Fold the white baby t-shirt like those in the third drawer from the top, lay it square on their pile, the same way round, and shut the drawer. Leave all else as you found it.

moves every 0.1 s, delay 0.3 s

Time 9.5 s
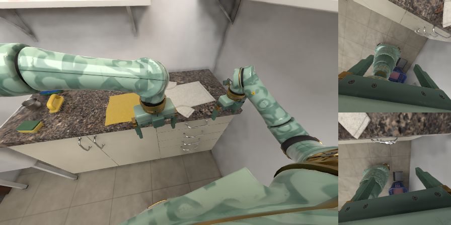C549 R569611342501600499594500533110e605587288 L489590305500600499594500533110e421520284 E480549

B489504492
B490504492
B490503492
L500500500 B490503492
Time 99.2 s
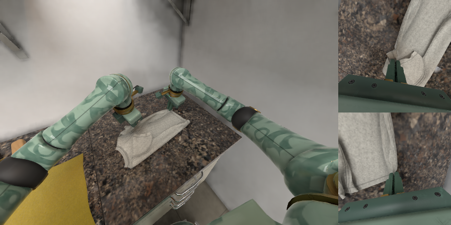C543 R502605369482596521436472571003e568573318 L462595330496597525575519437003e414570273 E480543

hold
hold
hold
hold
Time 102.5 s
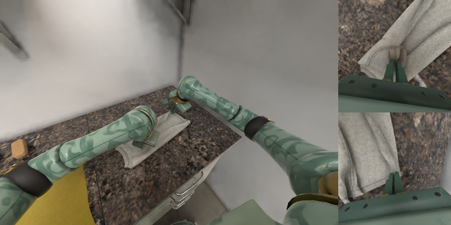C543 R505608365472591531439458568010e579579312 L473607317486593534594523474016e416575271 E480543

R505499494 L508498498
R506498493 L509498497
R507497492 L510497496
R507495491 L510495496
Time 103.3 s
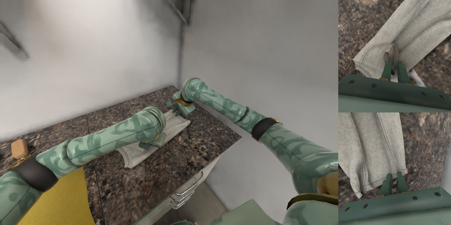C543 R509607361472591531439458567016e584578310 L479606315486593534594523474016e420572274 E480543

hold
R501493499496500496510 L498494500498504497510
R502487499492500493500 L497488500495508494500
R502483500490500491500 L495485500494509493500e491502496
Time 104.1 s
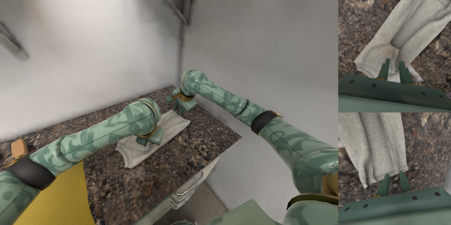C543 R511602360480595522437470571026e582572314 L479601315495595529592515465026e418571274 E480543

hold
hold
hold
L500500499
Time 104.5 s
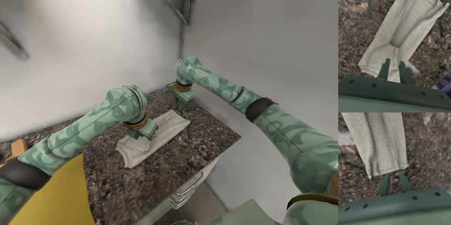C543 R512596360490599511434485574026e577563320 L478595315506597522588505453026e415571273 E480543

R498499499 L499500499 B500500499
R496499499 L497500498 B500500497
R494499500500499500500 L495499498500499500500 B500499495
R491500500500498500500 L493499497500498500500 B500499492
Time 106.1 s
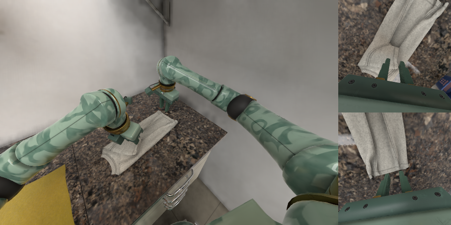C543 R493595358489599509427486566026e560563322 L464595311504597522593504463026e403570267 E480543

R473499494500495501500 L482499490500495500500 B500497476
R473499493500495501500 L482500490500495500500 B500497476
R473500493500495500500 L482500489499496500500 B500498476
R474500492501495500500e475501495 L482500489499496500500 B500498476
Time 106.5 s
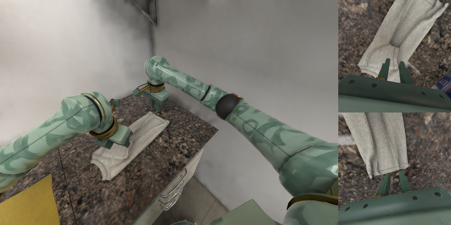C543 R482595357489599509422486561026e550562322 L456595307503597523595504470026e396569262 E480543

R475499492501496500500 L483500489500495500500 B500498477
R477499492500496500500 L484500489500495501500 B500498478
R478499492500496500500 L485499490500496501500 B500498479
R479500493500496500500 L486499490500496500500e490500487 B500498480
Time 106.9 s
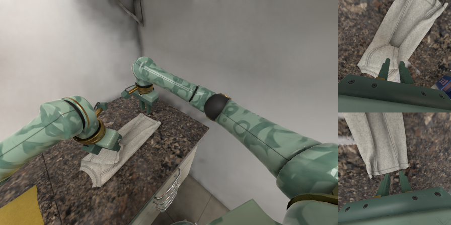C543 R470595354488599508418486555026e539561321 L448595303501597522597504477026e389568256 E480543

R480499493500496500500 L487499491500496500500e491502487 B500498482
R483499493501497501500 L488500491500497500500 B500498483
R485499493501497501500 L490500492500497500500 B500498485
R487500494500497500500 L492500493 B500499487
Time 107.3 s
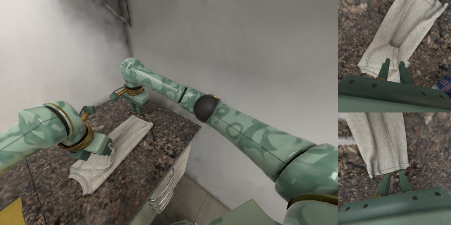C543 R461596351488599507414486550026e530560318 L442595299499597523598505483026e384567251 E480543

R488499495 L493499494500498500500 B500499489
R490499495500499500500 L494499494500498500500 B500499491
R493499496500499500500 L495499496 B500499493
R497499498500499500500 L497500498 B500500495
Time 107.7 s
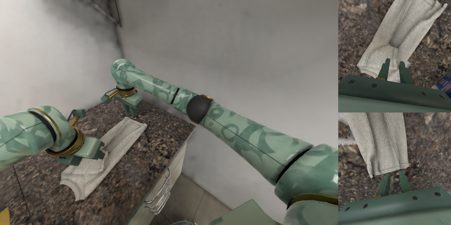C543 R454596349487599507412485546026e524559316 L437596295498597523599505487026e381567246 E480543

R498500499 L499500498
hold
hold
hold
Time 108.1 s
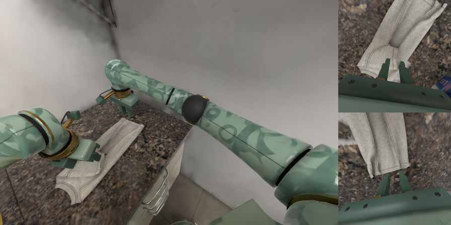C543 R451595348487599506412486545026e521558315 L435596294498597523599505489026e379566244 E480543

E503500
E521503
E548506
E572510
E576510
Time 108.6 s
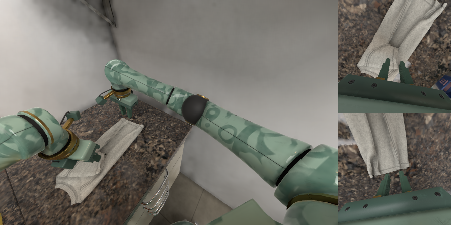C543 R451596348487599506412486545026e521558315 L435596294498597523599505489026e379566244 E480543

E557508
hold
hold
hold
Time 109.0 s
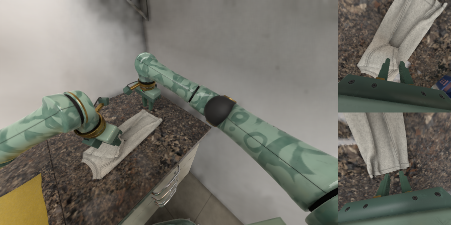C545 R480595356489599509425486564026e540557308 L452595307503597522594505466026e386565272 E494545

hold
hold
hold
R496499492499505500500 L496499500499506501500
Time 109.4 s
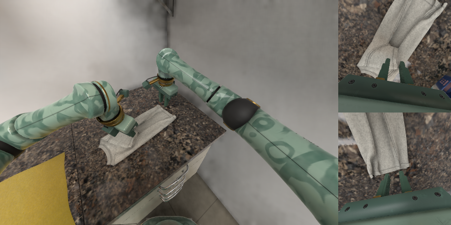C546 R494595358490599510432486572026e549557303 L461595312506597522589505455026e391565285 E500546

R492498485498509501500 L492499500499512501500
R490498482497511501500 L490500500498514501500
R491498482497512501500 L491500501498514501500
R491498482497512501500 L492500501498514501500
R491498482497511500500 L491499500499514501500
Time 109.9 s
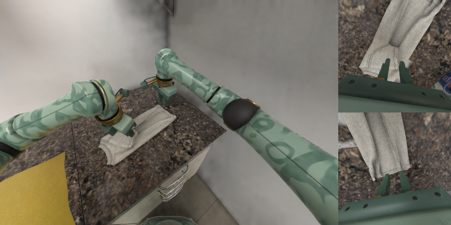C546 R492594355490599510437486577026e549557302 L460594312507598520585505448026e390566283 E500546

R490498482497511500500 L490499500499514502500e496505494
R490498482498511501500 L491499501498514502500
R491498483498511501500 L491500501498514501500
R491498483497512501500 L491499501498514501500
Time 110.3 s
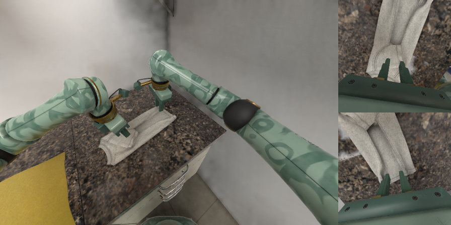C546 R488594347491599507452489587026e549558302 L456595313510598516572504431026e387567280 E500546

R490498482497512501500 L490500500499514502500
R490498481497511501500 L490500500499514502500
R491498482497511501500 L491499500498514501500
R490498482497511501500 L491499501498514501500
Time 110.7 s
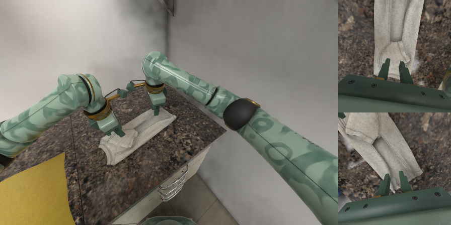C546 R484593340491599505467492594026e549557303 L452594313511599511556503417026e386568278 E500546

R490498482497511501500 L491500501498514501500
R490498482497511501500 L490499500498514502500
R490498482497511501500 L490499500498514502500
R490499482497512501500 L491500500499514501500
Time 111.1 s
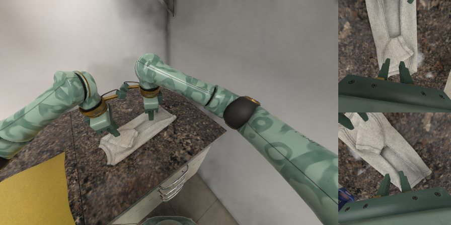C546 R480593332491600503484495599026e548555303 L448594314511599507538502407026e384568276 E500546

R489500482498512501500 L492501500500515501500e495495497
R487503482500511501500 L493502499500515502500e494493497
R486504482501511502500 L493503499500514502500e497497497
R487505483501512502500 L494503499501514502500
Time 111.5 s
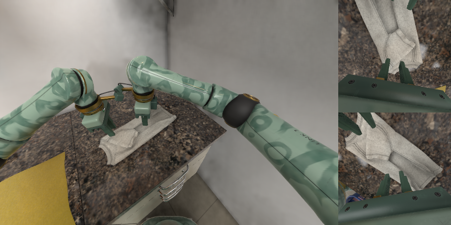C546 R476592325490599501501499600026e547554303 L444594314510599502517500402026e383568275 E500546

R487505483500512502500 L494504499501514501500
R486504483500511502500 L494504500500514501500
R486504483501511502500 L493503500500514502500e496497498
R487504483501512502500 L494503499501514502500e496496497
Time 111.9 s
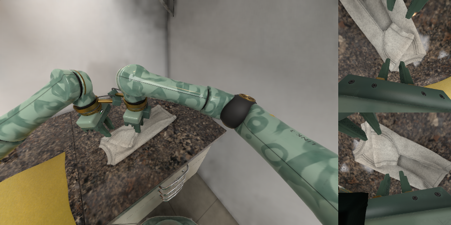C546 R470594318488599503518499598026e545554303 L441596314508600501496501400026e382567274 E500546

R487505482501512502500 L494503499501514502500
R486504482501511503500e490504497 L493503499501514502500
R486505482500511503500 L493504499500514502500e496498497
R487505483500512502500 L494504499500515501500
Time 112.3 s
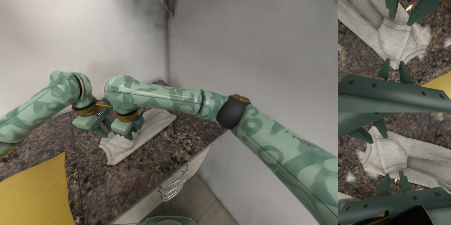C546 R464596311487599506535499594026e541554302 L438597314506600500475501403026e381567273 E500546

R487504483501512502500 L494503499501515501500
R487504482501511502500 L493503499501514502500
R487504482500511502500 L493503500500514502500
R487505483500512502500 L494504500500514502500
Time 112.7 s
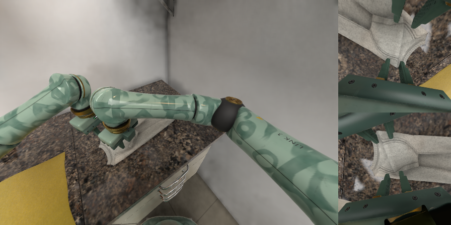C546 R458598304485598510551499586026e537555300 L435599314504600499455501411026e380567271 E500546

R487505483501512502500 L493504499501514502500e497499496
R488504484501511502500 L494503499501513501500e496498496
R492502489 L496501499500508501500
L499500500500503500500
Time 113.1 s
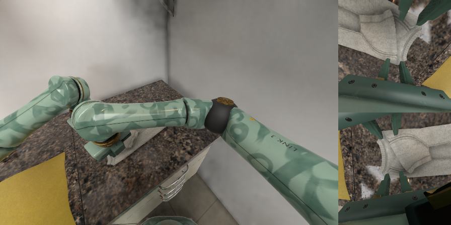C546 R453601297485598513565500576026e531554299 L432601314501600499437500422026e379569270 E500546

hold
R501500500500500500500
R500501500 L500501499
R500508501500501496500 L499508497502499499500
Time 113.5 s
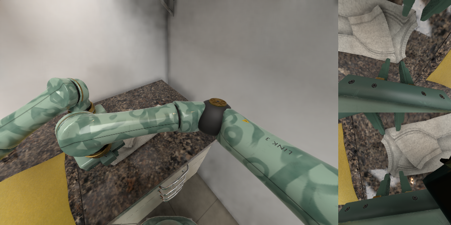C546 R449602292485598516572500569026e527553297 L430602314500600500427500431026e378568269 E500546

R500515501500501493500 L499515495504499497500
R499515500499501494500 L498516496
R499511499498500497500 L499512498
R501506500 L501506499
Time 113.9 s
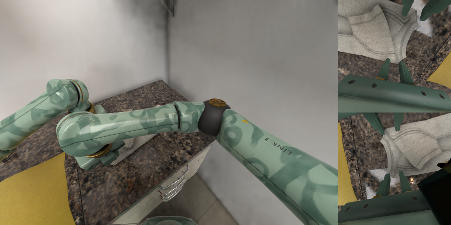C546 R449603293487598516572499569026e526553296 L430603314501600501428501431026e378569267 E500546

R501502500 L501502500
hold
hold
hold
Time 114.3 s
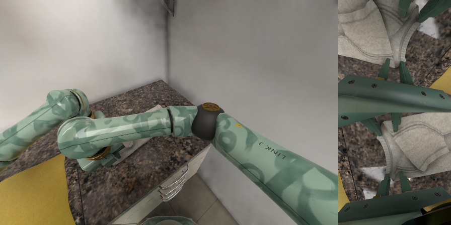C546 R449608293493599514572496569026e523555295 L430608313503600503428505431026e378574263 E500546

R500501500 L500501499
R500502500 L500502499
R500503499 L500503499
R500503499 L501502500
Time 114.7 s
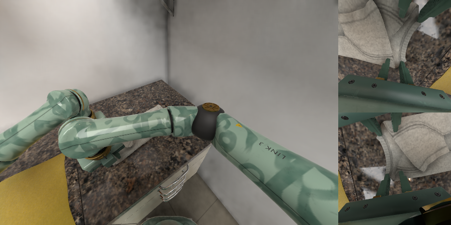C546 R449608293493599514572496569026e523555295 L430608313503600503428505431026e378574263 E500546

R500503499 L500502500
R500503500 L500503500
R500503500 L500503499
L500503499
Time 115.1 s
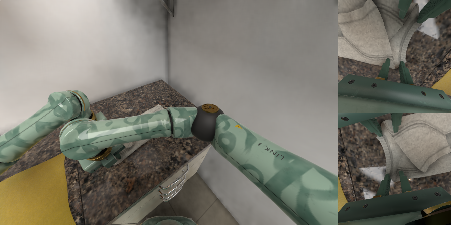C546 R449610293493599514572496569026e523556295 L430610313503600503428505431026e378575263 E500546

R500503500
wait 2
R501503500500500500490 L500503500500500500490
R502502501500500500490 L502503501500500500490
R503502503499500500492 L503503502499500500492
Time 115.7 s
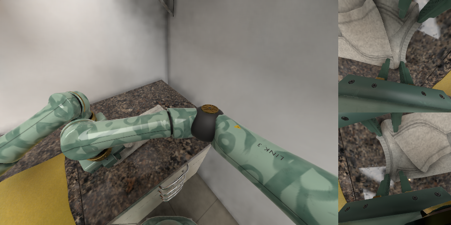C546 R449610293493599514572495569026e523556295 L430610313503600504428505431026e378575263 E500546

R504503504499500500492 L504503503499500500492
R504503504500500500495 L504503503
hold
L501502501
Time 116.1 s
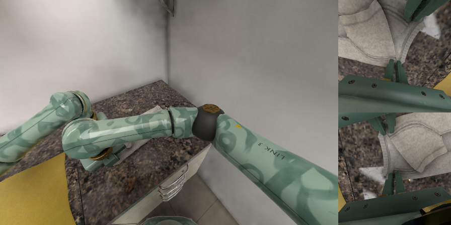C546 R450610294493599514572495569006e524556295 L431610314503600504428505431007e378575263 E500546

hold
hold
L501503501
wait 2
L500502500
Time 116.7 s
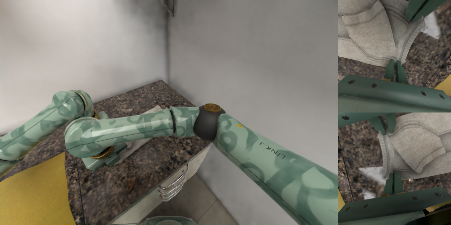C546 R450610294493599514572495569002e525556296 L431610314503600504428505430007e379575265 E500546

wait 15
R500498501501500499524
R500497500502500497500
R499497499502501496500e491504494
R497497498502501496500e490512491
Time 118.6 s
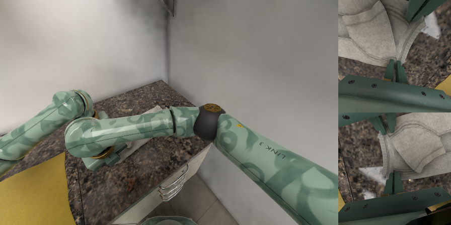C546 R450610294493599514572495569002e525556296 L432610314503600504428505430007e379575265 E500546

hold
hold
hold
hold
